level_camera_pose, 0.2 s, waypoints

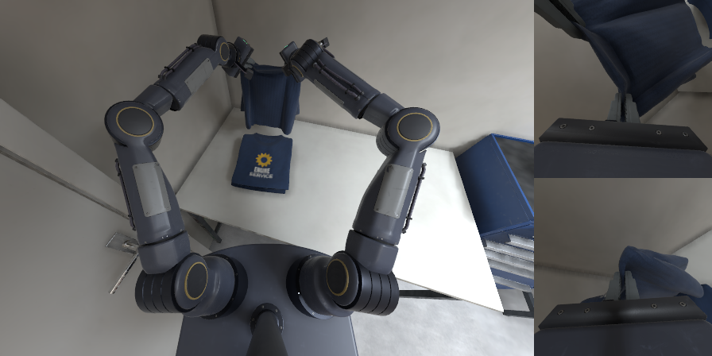R 83 340 728, -12 47 87, 61 73 -31, 8. L -64 341 747, 39 50 77, -63 76 -17, 6. Base. Head 0 57. Camera 1588, 0 84 54, 100 0 0
R521585432488547587561573469008 L484585437539550577437576483006 B500500500 E500500

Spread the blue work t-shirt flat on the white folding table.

R521584432489548587563571469008 L484585436538548579434574487007
